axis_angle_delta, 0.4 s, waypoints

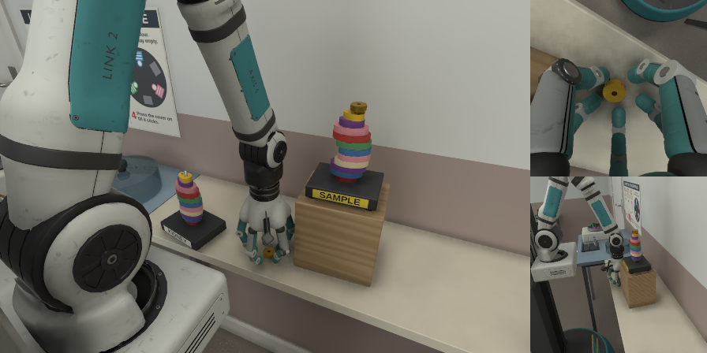R 390 -49 18, 0 0 -100, 42 91 0, 43, tips 0 -30 147, 28 -9 147, 17 24 146, -17 24 146, -29 -9 146. Camera -78 -296 523, 76 40 -51, 45 -89 -3

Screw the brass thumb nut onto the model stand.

position: 0.0 0.0 -0.1; rotation: -0.10 -0.99 -0.08 0.1; gripper: 3.4; thumb: 0.0 0.6 0.0; index: -0.5 0.2 0.0; middle: -0.3 -0.4 0.0; ring: 0.2 -0.4 0.0; little: 0.4 0.1 0.0
